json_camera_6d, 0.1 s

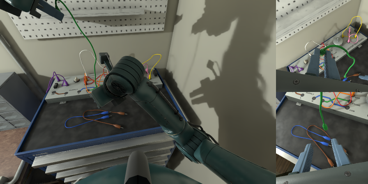R -119 20 424, -46 26 85, 69 -50 53, 40. L -221 -211 318, 19 -12 97, 81 59 -8, 11. Base. Head 0 43. Camera 1426, 0 -73 -68
{"right": {"position": [-0.119, 0.020, 0.424], "rotation": [-0.561, -0.826, -0.050, 0.687, -0.499, 0.528], "gripper": 0.040}, "left": {"position": [-0.221, -0.211, 0.318], "rotation": [0.560, -0.801, -0.211, 0.806, 0.586, -0.084], "gripper": 0.011}, "base": [0.000, 0.000, 0.000], "head": [-0.001, 0.752]}

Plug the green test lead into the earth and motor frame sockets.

{"right": {"position": [-0.118, 0.020, 0.424], "rotation": [-0.561, -0.826, -0.050, 0.687, -0.499, 0.528], "gripper": 0.040}, "left": {"position": [-0.221, -0.211, 0.318], "rotation": [0.561, -0.801, -0.211, 0.806, 0.586, -0.084], "gripper": 0.000}, "base": [0.000, 0.000, 0.000], "head": [-0.002, 0.752]}
